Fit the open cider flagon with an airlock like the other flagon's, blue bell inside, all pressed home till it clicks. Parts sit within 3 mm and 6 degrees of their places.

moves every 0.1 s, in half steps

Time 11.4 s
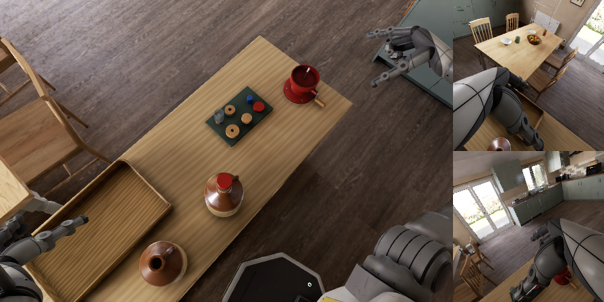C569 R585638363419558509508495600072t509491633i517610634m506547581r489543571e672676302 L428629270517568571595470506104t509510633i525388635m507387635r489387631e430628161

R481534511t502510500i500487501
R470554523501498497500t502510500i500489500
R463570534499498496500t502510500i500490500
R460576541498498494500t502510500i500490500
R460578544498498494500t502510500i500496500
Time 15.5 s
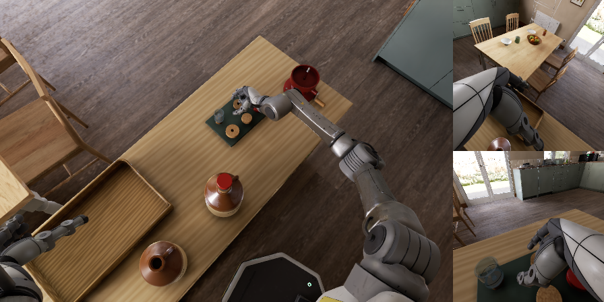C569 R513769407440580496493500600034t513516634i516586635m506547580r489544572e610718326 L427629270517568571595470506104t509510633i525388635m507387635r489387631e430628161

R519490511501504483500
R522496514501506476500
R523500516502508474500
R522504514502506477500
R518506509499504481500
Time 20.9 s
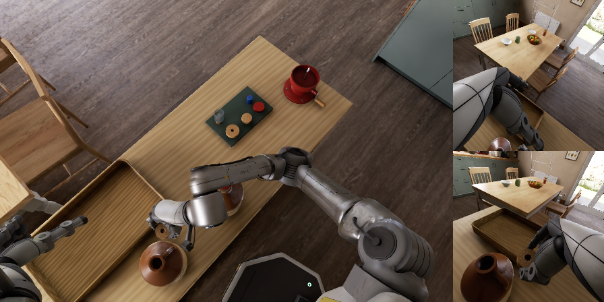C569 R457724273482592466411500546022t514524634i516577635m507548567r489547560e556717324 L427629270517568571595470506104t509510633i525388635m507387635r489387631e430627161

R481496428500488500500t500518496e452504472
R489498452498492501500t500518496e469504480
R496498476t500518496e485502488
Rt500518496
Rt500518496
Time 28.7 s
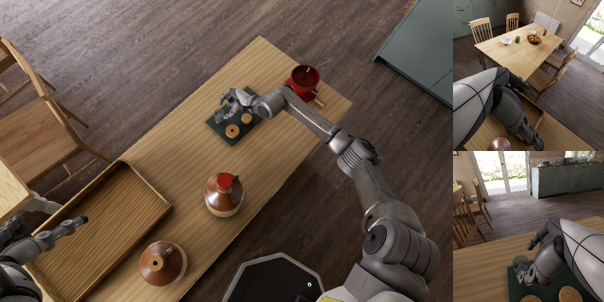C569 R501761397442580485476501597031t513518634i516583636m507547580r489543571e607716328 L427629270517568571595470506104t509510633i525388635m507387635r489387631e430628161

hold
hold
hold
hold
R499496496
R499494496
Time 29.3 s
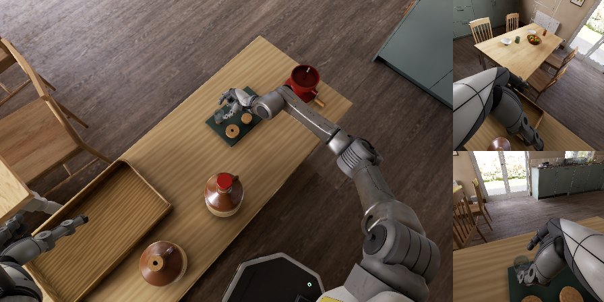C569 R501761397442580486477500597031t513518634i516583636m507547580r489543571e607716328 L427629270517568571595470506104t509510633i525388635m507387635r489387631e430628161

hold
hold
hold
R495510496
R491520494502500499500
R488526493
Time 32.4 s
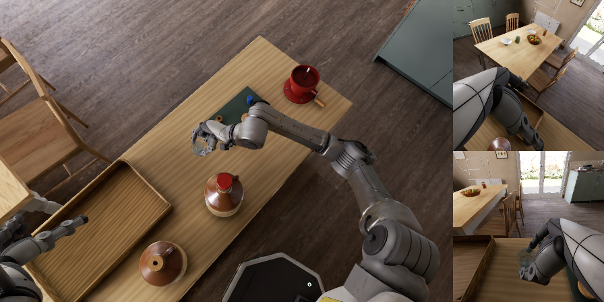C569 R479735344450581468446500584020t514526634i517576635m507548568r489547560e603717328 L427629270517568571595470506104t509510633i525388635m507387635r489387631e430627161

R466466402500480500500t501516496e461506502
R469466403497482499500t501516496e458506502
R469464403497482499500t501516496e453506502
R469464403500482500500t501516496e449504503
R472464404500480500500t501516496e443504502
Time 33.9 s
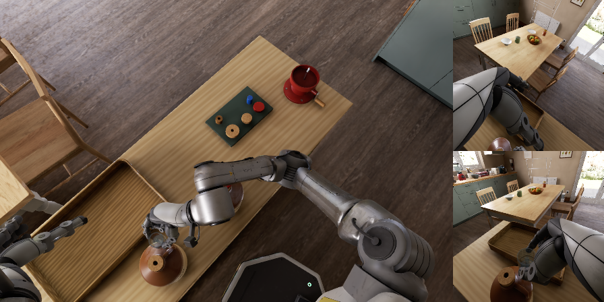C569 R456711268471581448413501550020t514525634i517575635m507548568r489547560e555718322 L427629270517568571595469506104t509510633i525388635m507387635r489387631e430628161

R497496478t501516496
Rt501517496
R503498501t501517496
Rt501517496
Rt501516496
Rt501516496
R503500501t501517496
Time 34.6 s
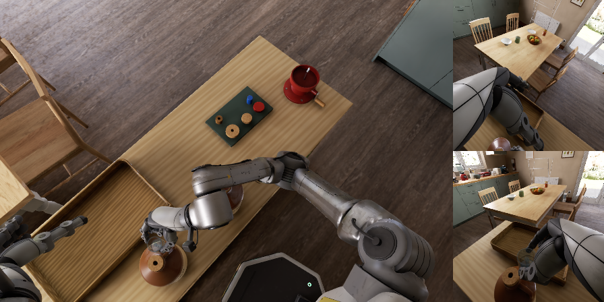C569 R456711266471580448413501549020t514525634i517575635m507548568r489547560e553718321 L427629270517568571595470506104t509510633i525388635m507387635r489387631e430627161

R506500501t501517496
Rt501517496
Rt501516496
Rt501516496
Rt501517496
R500498493t501517496
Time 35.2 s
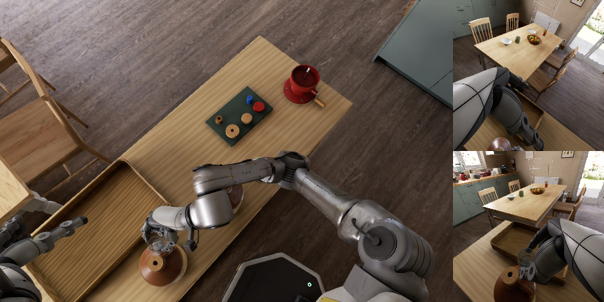C569 R456711267471580448413501550020t514525634i517575635m507548568r489547560e554719321 L427629270517568571595470506104t509510633i525388635m507387635r489387631e430627161

R497500485t501517496
R495500474t501516496
R494500466501500502500t501516496
R492502460504500502500t501516496e476508478
R493502461t501517496e476508475
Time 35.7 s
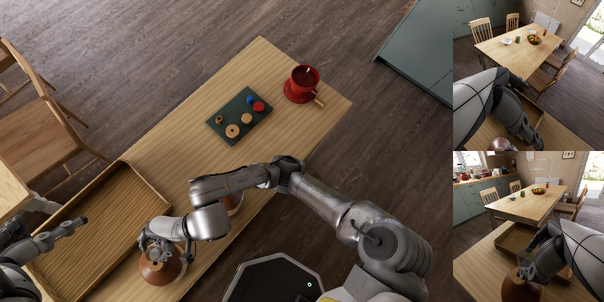C569 R454712259471581449413500550020t514525634i517575635m507548568r489547560e549720317 L427629270517568571595470506104t509510633i525388635m507387635r489387631e430627161

R494504470t501517496
R497506481t501517496
R501506490t501516496
R502506496t501516496
R502508499t501517496
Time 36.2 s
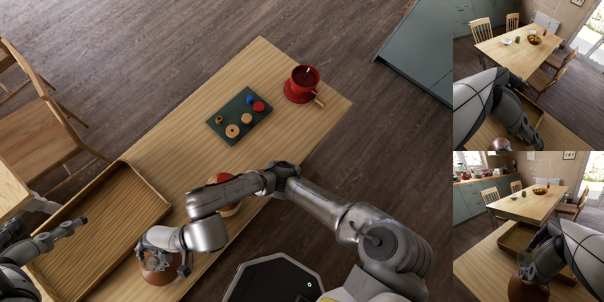C569 R453714255471581449413499550020t514525634i517575635m507548568r489547560e547721314 L427629270517568571595470506104t509510633i525388635m507387635r489387631e430627161

R502508499t501517496
R503510501t501516496
R503514501t501516496
R502518499t501516496
R503520498t501517496
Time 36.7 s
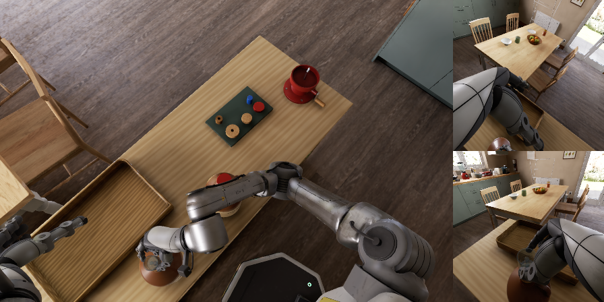C569 R453718255471581449413500549020t514525634i517575635m507548568r489547560e549722314 L427629270517568571595470506104t509510633i525388635m507387635r489387631e430627161

R504514499t501517496
R503506501t501516496
R502502499t501516496
R502500499t501516496
Rt501517496
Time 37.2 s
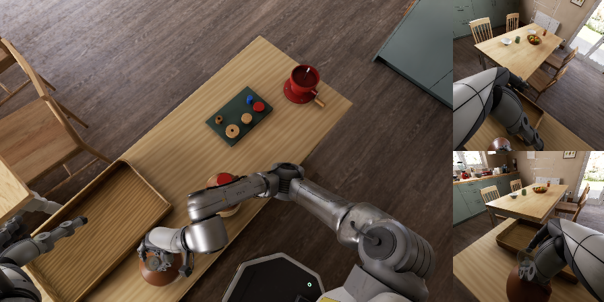C569 R453720255471581449413500549020t514525634i517575635m507548568r489547560e551723314 L427629270517568571595470506104t509510633i525388635m507387635r489387631e430627161

Rt501517496
Rt501516496
Rt500508498i501491498
Rt500501500i500499500
Rt500499500i500501500
Ri500501500
Ri500501500
Rt500499500i500501500
Rt500498500i500502500
Ri500501500
R503492501t499497500i500503500m500499503r500499503e496502498
R503478501m500499506r500499505e487496499
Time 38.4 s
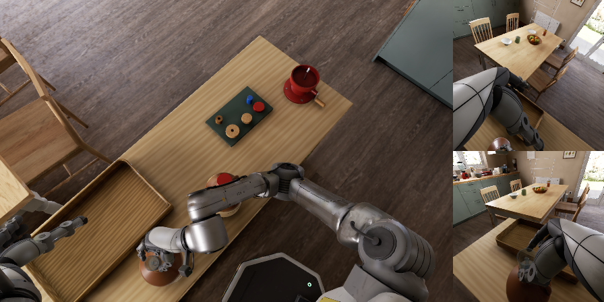C569 R453720255471581449413499550026t514521634i517580636m507548569r489547561e551724313 L427629270517568571595470506104t509510633i525388635m507387635r489387631e430628161

R507468496m500500506r500499506e483490504
R513466491m500500507r500499506e486488504
R524476489m500500506r500498505e494496502
R533488485r500498504e507504500
R532502486m500500502e513508498
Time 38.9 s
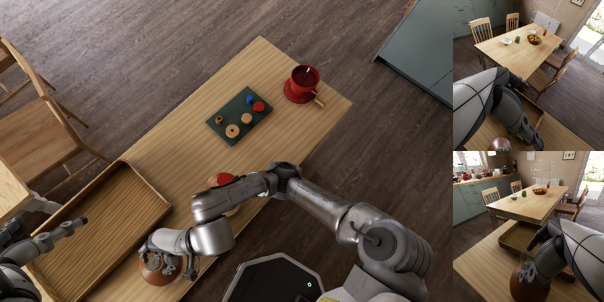C569 R457713253470581449413499550028t514520634i517581636m507547579r489544570e549722314 L427629270517568571595469506104t509510633i525388635m507387635r489387631e430627161

R522512490e515510497
R511512495
hold
hold
R502500499
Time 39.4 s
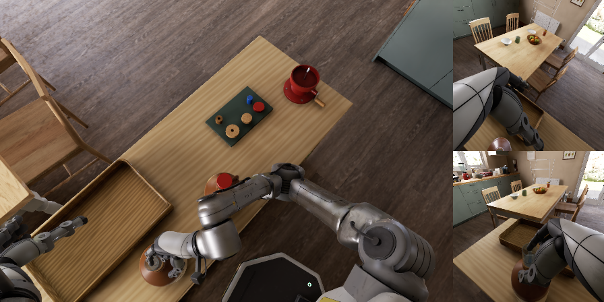C569 R460715251471581449413499550028t514520634i517581636m507547580r489543571e551724313 L427629270517568571595469506104t509510633i525388635m507387635r489387631e430628161

hold
R502502499
R503506501
R503508501
R502508499
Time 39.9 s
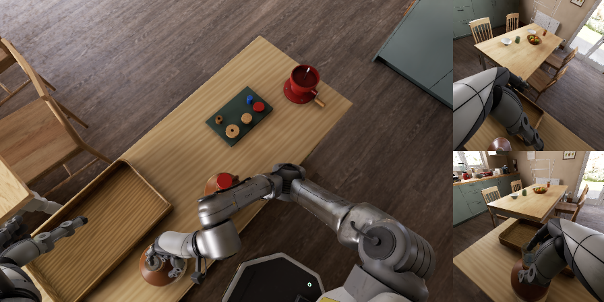C569 R460717251470581449413499550028t514520634i517581635m507547580r489543571e552724313 L427629270517568571595470506104t509510633i525388635m507387635r489387631e430627161

R502512499
R502516499i499501500
R503520498i498501500
R501524497i497501500
R501526497
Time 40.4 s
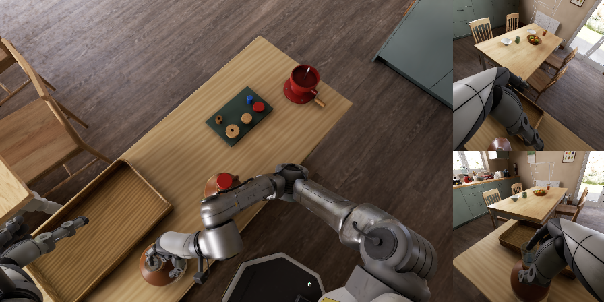C569 R460718251468580450413496549029t514520634i518582635m507547580r489543571e554725314 L428629269517568571595470506104t509510633i525388635m507387635r489387631e430628161

R502530499
R500532500i496501501
R501536497i495501501
R501540497i495501501e509514489
R497500499500500500500e498500501
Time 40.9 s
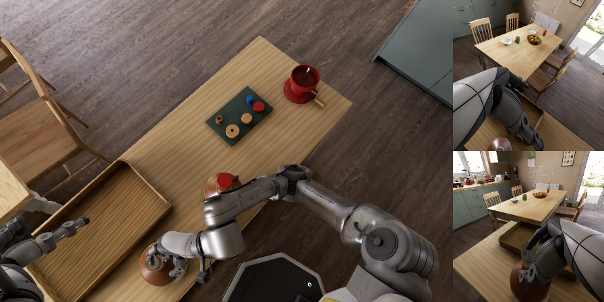C569 R460718252466580450413494549029t514520634i519582635m507547580r489543571e556726313 L428629269517568571595470506104t509510633i525388635m507387635r489387631e430628161

Ri494501501e495494503
Ri495500500
Ri500499500 L506496498
Rm500500501
Ri501501500
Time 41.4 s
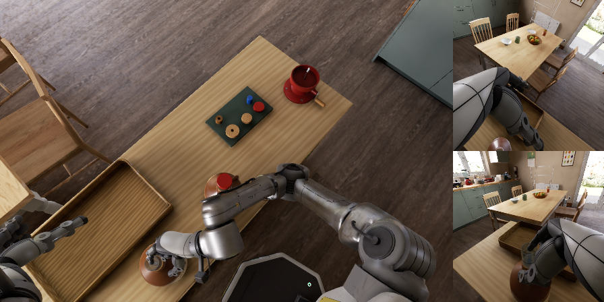C569 R460718252466580450413494549029t514520634i515583636m507547580r489543571e556725314 L428629270517568571595470506104t509510633i525388635m507387635r489387631e430627161

hold
R502482499i501499499
R502458499
R502442499i500499500
R502436499e456474506
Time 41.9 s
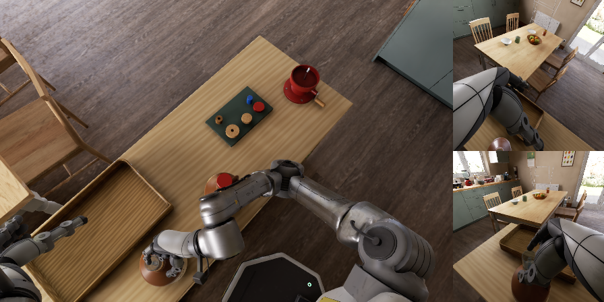C569 R459709252466580450413495549029t514520634i516582635m507547580r489543571e550722315 L427629270517568571595469506104t509510633i525388635m507387635r489387631e430627161

R503444498
R503458498
R503474501
hold
hold
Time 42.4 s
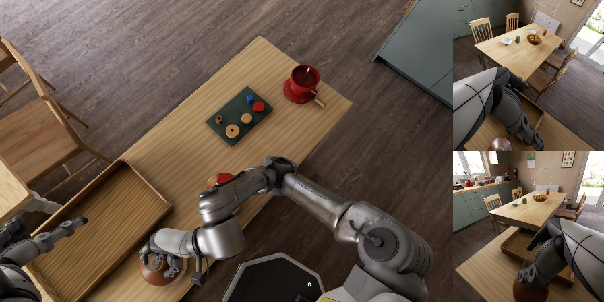C569 R460701252467580450413495550028t514520634i516582635m507547580r489543571e544717316 L427629270517568571595470506104t509510633i525388635m507387635r489387631e430627161

R508506516t500501500i500498500
R516514538500502500500t500504500i500495500e543510517
R520524566500510500500i500495500e563514523
R522532586500516500500t500504500i500496500e579512529
R520534595498518501500t500504499i501495499e585510527
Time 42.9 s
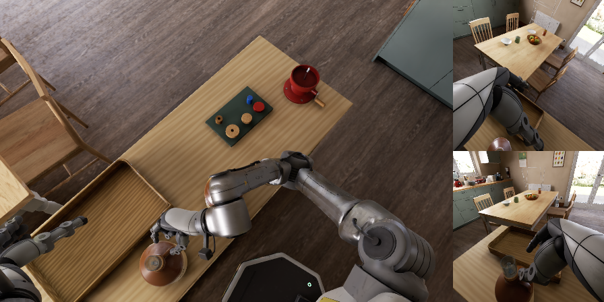C569 R463708268463580453418495556022t514524634i516576636m507547580r489543571e557719321 L427629270517568571595469506104t509510633i525388635m507387635r489387631e430628161

R518534599498518501500t501518496i502482495m500500497r500500498e583506524
R516534600499518498500t500501500i499500500m499500500r500500501e578502520
R516534600499518498500t500505499i501496499m500500499r499500500e575500515
R521534599500518500500t499492502i499509502m500500502r500500501e573500511
R525532599500520500500m500500501e569498509
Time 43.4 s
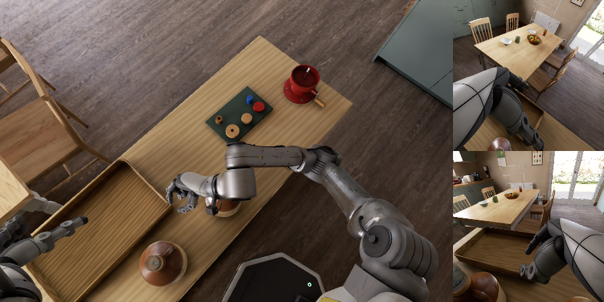C569 R468717297456579458428496570014t515529633i517572635m507547580r489543571e579720327 L427629270517568571595469506104t509510633i525388635m507387635r489387631e430628161

R527530598500520500500e565496507
R528530596501518502500e562494507
R533530596500518500500e560494503
R536528596500520500500e556494501
R539528594500520500500e554492498
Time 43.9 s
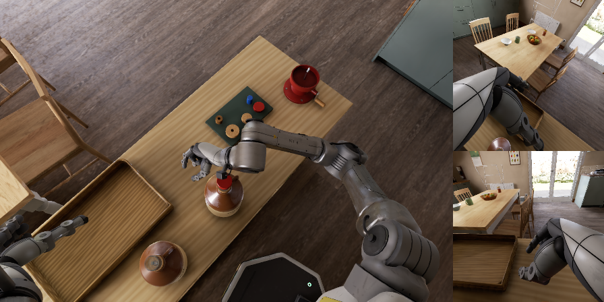C569 R476726325449579466442497581019t514526634i516575635m507547580r489543571e597718328 L427629270517568571595470506104t509510633i525388635m507387635r489387631e430628161

R542530592500518500500e551492497
R544528591500518500500e548492497
R548528590500520500500e543492495
R550528589500520500500e540492495
R552528588500518500500e537492494
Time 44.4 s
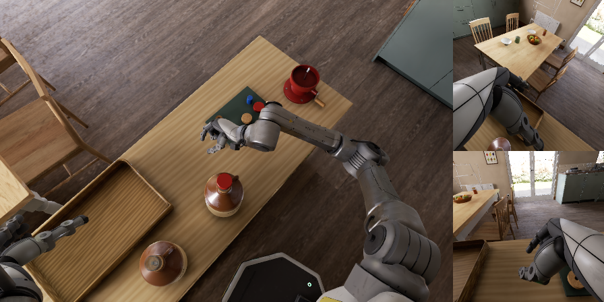C569 R488734351444579475457498590019t514526634i516575635m507547580r489543571e611715328 L428629270517568571595470506104t509510633i525388635m507387635r489387631e430628161

R552526585500518500500e533492495
R554526584502520499500e530492494
R557528585502520499500e527494494
R560528583500518500500e524494493
R559528581500518500500e521494496
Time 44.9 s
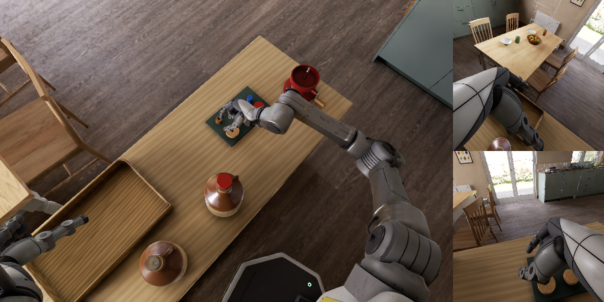C569 R504742376441579484472499596019t514526634i516575635m507547580r489543571e621712326 L428629270517568571595470506104t509510633i525388635m507387635r489387631e430628161

R561530580500520500500e517496496
R562530579500520500500e512498497
R564532578500520500500e508498497
R563532576500518500500e503498498
R563536576502518499500
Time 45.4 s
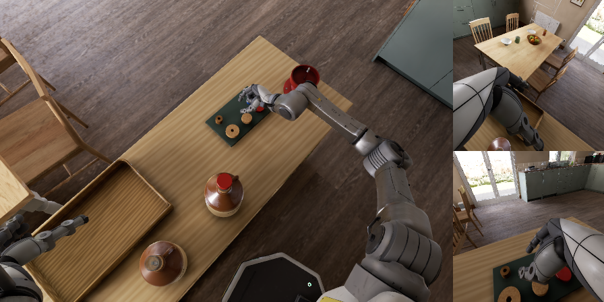C569 R521752399439579494490500599019t514526634i516575635m507547580r489543571e625711325 L428629270517568571595470506104t509510633i525388635m507387635r489387631e430628161

R562540574502520499500
R560544571500520500500
R552552566500518500500e476512504
R541556557502516499500e466518503
R517550537502512499500e463518503
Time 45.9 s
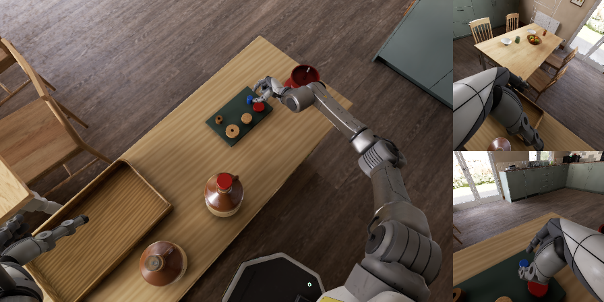C569 R535766418439579503505500600019t514526634i516575635m507547580r489543571e622712326 L428629270517568571595470506104t509510633i525388635m507387635r489387631e430628161

R500538514500508500500e465516502
R495520503
R496504498502502499500
hold
R501496497
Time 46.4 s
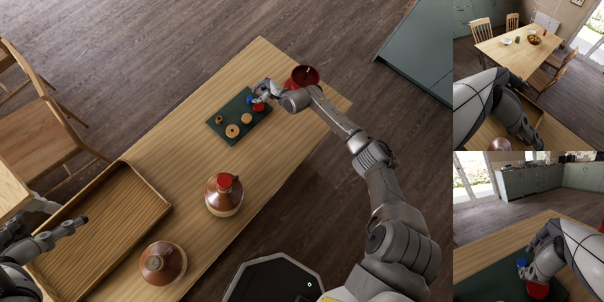C569 R534770419439579505508500600019t514526634i516575635m507547580r489543571e618714326 L428629270517568571595470506104t509510633i525388635m507387635r489387631e430628160

R501498497
R494506499
R489512498
R486516497
R486518497t501502500
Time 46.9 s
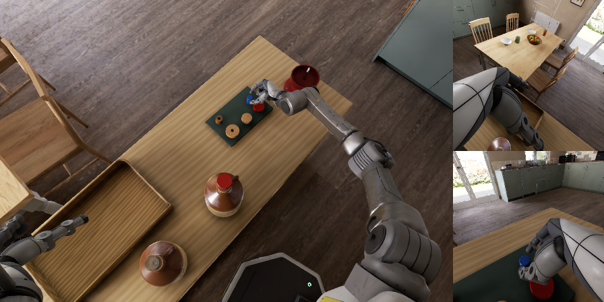C569 R532774419439579505508500600019t514526634i516575635m507547580r489543571e616715326 L427629270517568571595470506104t509510633i525388635m507387635r489387631e430628161

R489514498t501505500i500496500
R493506497t501505500
Rt501504500i500496500
R501498497t501504500i500496500
Ri500496500
Rt501503500i500496500
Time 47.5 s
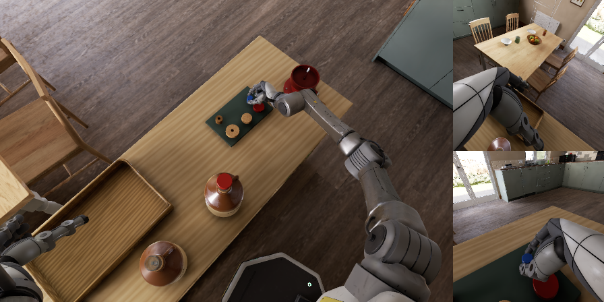C569 R530776419439579505508500600010t516532634i517570636m507547580r489543571e613716326 L428629270517568571595470506104t509510633i525388635m507387635r489387631e430627160

Rt500503499i500497499
Rt501509497i501491497m500500497r500500498
Rt501515495i502485495r500500497
Rt501516495i502485495m500500496r500500497
R501494497t501513497i502488497m500500497r500500497
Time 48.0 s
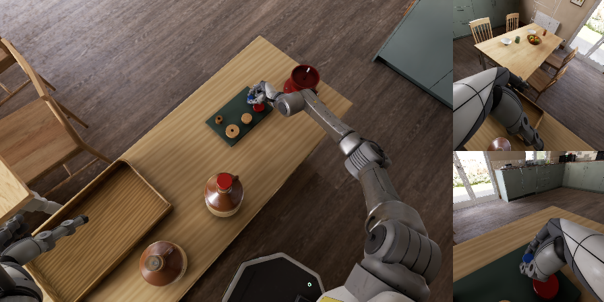C569 R530776419439579505508500600007t516534633i517567635m507547577r489543568e613716326 L428629270517568571595470506104t509510633i525388635m507387635r489387631e430628161

R499494496t500507498i501494498m500500497r500500497
Rt500505499i501495499m500500497r500500497
Rt500505499m500500497r500501497
Rt500506499m500500497r500501497
Rt500507498i500493498m500500497
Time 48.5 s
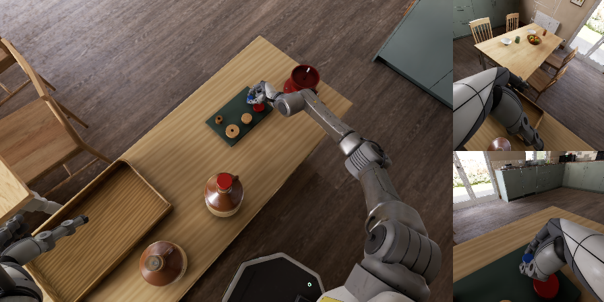C569 R530776419439579505508500600008t516534634i517568635m507548572r489544563e613716326 L428629270517568571595470506104t509510633i525388635m507387635r489387631e430628161

R499484496t500507498m500500497r500501498
R498464494
R488446482500496500500
R470432462500490500500e515490504
R454428446500484500500t500508498i501492498m500501499r500501499e512492504
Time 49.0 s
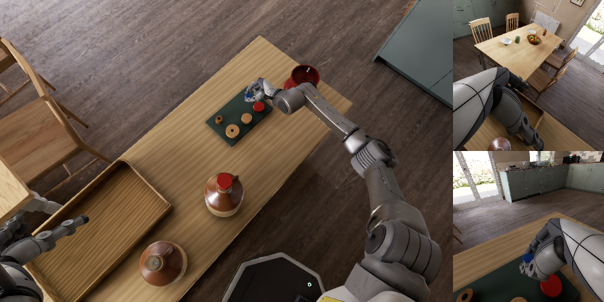C569 R525763414439579502503500600008t516534634i516568635m507548569r489545561e617714326 L428629270517568571595470506104t509510633i525388635m507387635r489387631e430628160

R444436431499482498500t500509498i501491498e507494503
R439444423497482499500t500511497i502489497m500501499e499498503
R435450418498480501500t500513496i502487496e495500503
R436456415498480501500t500514496i502486496e492500503
R439458413498480501500t501516495i503484495e488502503
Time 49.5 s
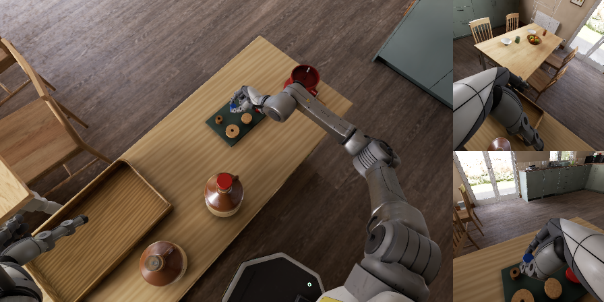C569 R509750393440579492487500599007t516535634i517567635m507549568r489546561e619713326 L427629270517568571595470506104t509510633i525388635m507387635r489387631e430628161

R441460412500480500500t501516495e483502504
R440462410500480500500t500516495i502485495e480504506
R442462409498480501500t501516495e476504507
R445462407498480501500t501516495e473506506
R446462409498480501500t501516495e468504507
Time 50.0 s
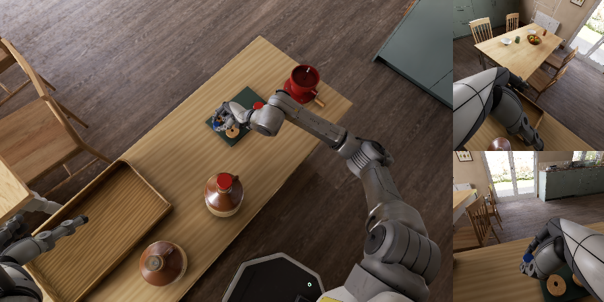C569 R493740368442579481469500595007t516535634i517567635m507549568r489546561e614715327 L427629270517568571595470506104t509510633i525388635m507387635r489387631e430628161

R448464407497480499500t501516495e465504509
R451462405500480500500t501516495e462504508
R453462404500480500500t501516495e460506508
R453462404498480501500t500516495e454506507
R455464405498480501500t500516495e450506507
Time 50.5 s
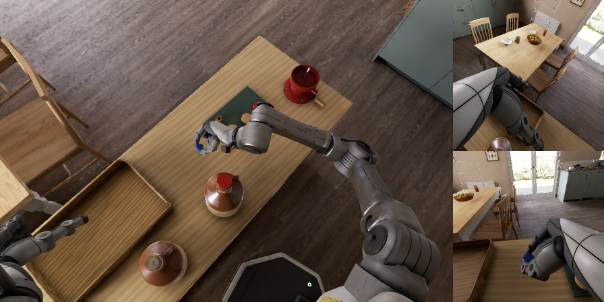C569 R480730342446579471453500588007t516535634i517567635m507549568r489546561e605716329 L427629270517568571595470506104t509510633i525388635m507387635r489387631e430627161

R459462402500482500500t500516495e447506507
R462462403499482498500t500516495e444504506
R463462402499480498500t500516495e440502504
R465462401498480501500t500516495e436504502
R468462401498482501500t500516495e433504501
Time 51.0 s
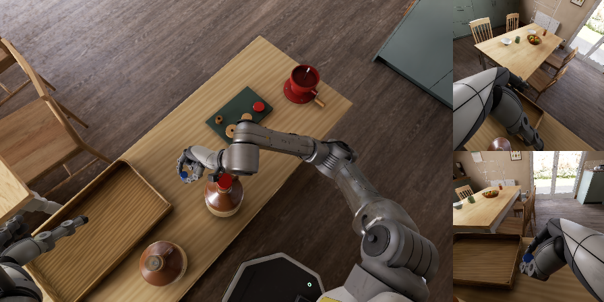C569 R470721315452579462438501579007t516535634i517567635m507549568r489546561e590718330 L427629270517568571595470506104t509510633i525388635m507387635r489387631e430628161

R469462400500482500500t500516495e428502497
R469462400500480500500t500516495e425498495
R473462398500480500500t500516495e422498492
R475462399497482499500t500516495e420498489
R477464397497482499500t500516495e420496484
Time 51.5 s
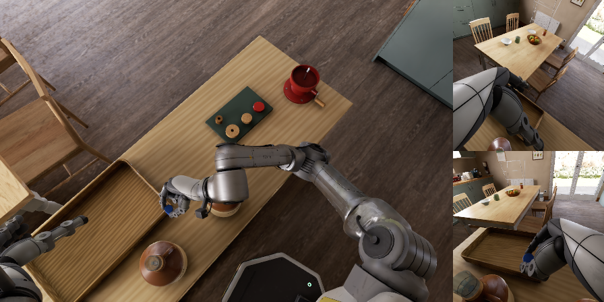C569 R462711287460579454426502567007t516535634i517567635m507549568r489546561e569718328 L427629270517568571595470506104t509510633i525388635m507387635r489387631e430628161

R476468400500480500500t500516495e419496480
R478470402500482500500t500516495e421494476
R480478417500486500500t500516495e434496474
R484488441500492500500t499514496i502486496m500500499
R491494465498496501500t499512496i502488496
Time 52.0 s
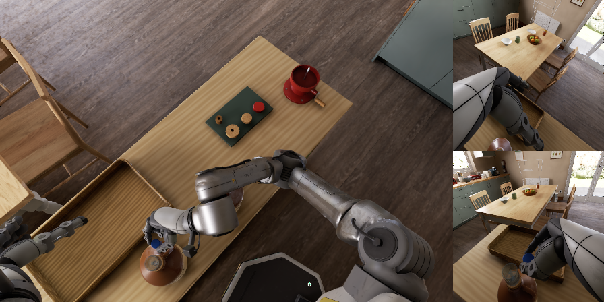C569 R457705265466579449418502557007t516535634i517567635m507549568r489546561e551716321 L427629269517568571595469506104t509510633i525388635m507387635r489387631e430627161

Rt499507498i501493498
Rt499506498i501494498
Rt499507498m500500501
Rt499507498
R502498499t499507498
Rt499507498
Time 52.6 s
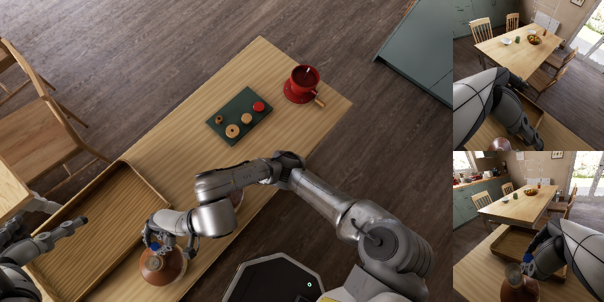C569 R456705264466579449418502557008t516534634i517568635m507549568r489546561e550717321 L427629270517568571595470506104t509510633i525388635m507387635r489387631e430627161

Rt499507498
R503500501t498507498
Rt498507498
Rt498507498
Rt498507498
R503498498t498507498
R501498490t498507498
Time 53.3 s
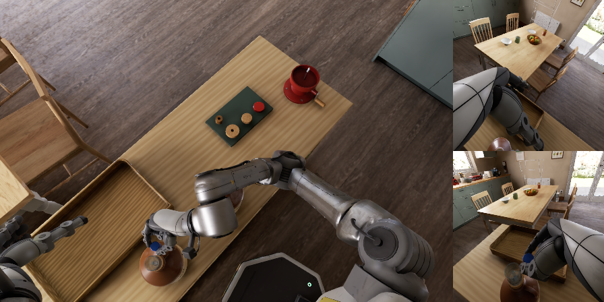C569 R457706264466579449418502557008t516534634i517568635m507549568r489546561e550717321 L427629270517568571595470506104t509510633i525388635m507387635r489387631e430627161

R496498483t498507498
R492500474502498499500t498507498
R491502465t498507498
R491502465t498507498e477508477
R492504470t498507498
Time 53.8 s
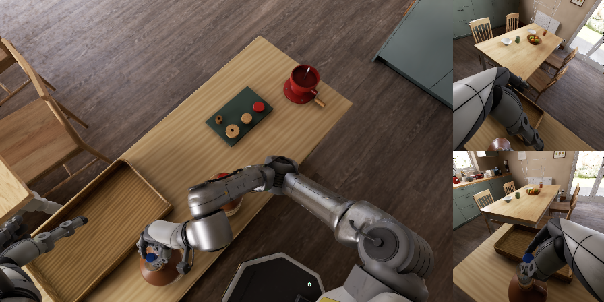C569 R454706256467579449417502556008t516534634i517568635m507549568r489546561e544717317 L427629270517568571595470506104t509510633i525388635m507387635r489387631e430627161

R496506479t498507498
R499504488t498507498
R501506494t498507498
R502508499t498507498
R503508501t498507498
